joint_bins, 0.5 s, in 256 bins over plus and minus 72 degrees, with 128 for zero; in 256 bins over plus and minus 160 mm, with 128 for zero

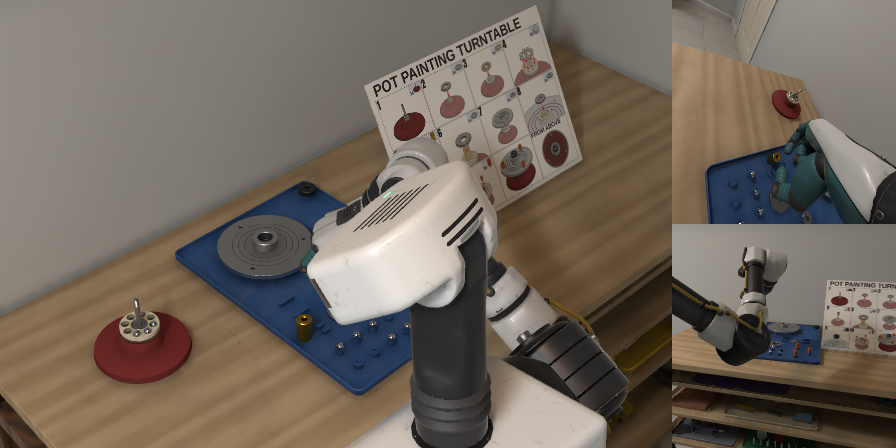R joints 32 40 109 66 -96 -23, 514 -320 877, 0 0 -100, 70 72 0, 10, tips 17 29 106, 17 65 108, 6 44 74, -10 40 66, -21 39 59. Torso joints 245. Base. Camera -365 501 1930, 58 -54 -62, -68 -73 0

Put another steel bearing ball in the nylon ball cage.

116 120 118 117 141 113 27 128 128 128 128 128 128 128 128 128 128 128 128 128 128 128 128 128 128 128
